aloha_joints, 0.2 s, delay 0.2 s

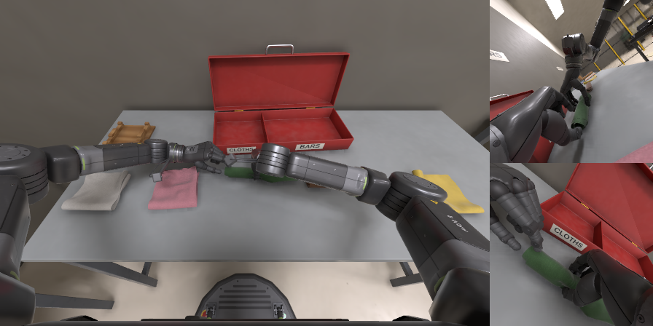R joints 61 27 -77 109 28 -84 77, 473 -37 875, 1 7 -100, 100 1 1, 23, tips 15 28 124, 21 67 126, 4 65 125, -13 64 122, -28 62 109. L joints 81 40 -115 75 13 55 56, 475 77 899, 0 -69 -72, 0 72 -69, 22, tips 15 -21 125, 15 -72 126, 6 -44 75, -10 -40 66, -21 -39 60. Torso joints 311. Base. Head 0 49. Camera 85 1 1397, 64 0 -77, 0 -100 0
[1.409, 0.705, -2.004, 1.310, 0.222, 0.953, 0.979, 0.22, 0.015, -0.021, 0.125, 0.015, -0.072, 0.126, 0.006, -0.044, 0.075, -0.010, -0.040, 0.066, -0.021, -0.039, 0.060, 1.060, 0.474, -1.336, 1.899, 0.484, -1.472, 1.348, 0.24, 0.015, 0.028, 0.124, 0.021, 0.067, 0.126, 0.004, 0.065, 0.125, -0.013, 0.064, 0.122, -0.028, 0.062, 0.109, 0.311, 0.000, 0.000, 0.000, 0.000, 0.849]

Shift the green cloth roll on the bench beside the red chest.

[1.503, 0.901, -2.027, 1.582, 0.221, 0.670, 1.020, 0.22, 0.016, -0.021, 0.125, 0.015, -0.072, 0.126, 0.006, -0.044, 0.075, -0.010, -0.040, 0.066, -0.021, -0.039, 0.060, 1.060, 0.473, -1.336, 1.899, 0.482, -1.473, 1.349, 0.09, 0.016, 0.039, 0.122, 0.021, 0.061, 0.124, 0.004, 0.064, 0.125, -0.013, 0.061, 0.122, -0.028, 0.063, 0.109, 0.311, 0.000, 0.000, 0.000, 0.000, 0.849]
